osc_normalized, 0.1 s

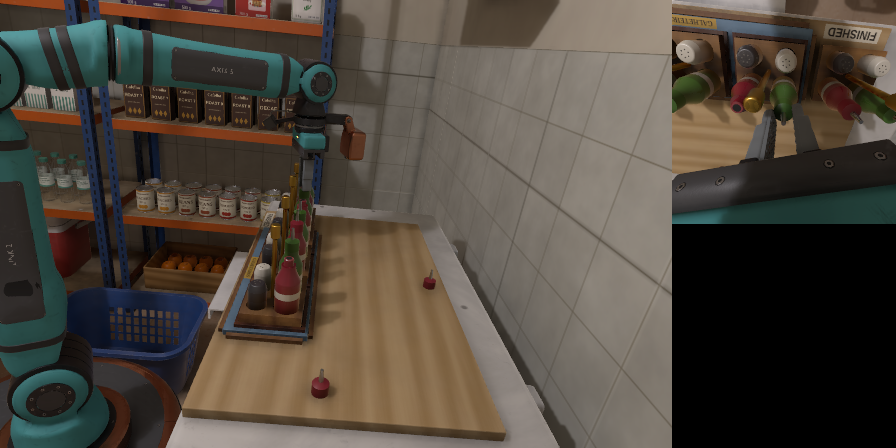R 526 271 167, 0 0 -100, -34 94 0, 20. Camera 603 -657 472, 0 92 -39, 99 4 9

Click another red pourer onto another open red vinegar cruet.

[0.001, -0.001, 0.018, 0.000, 0.000, 0.000, 0.63]
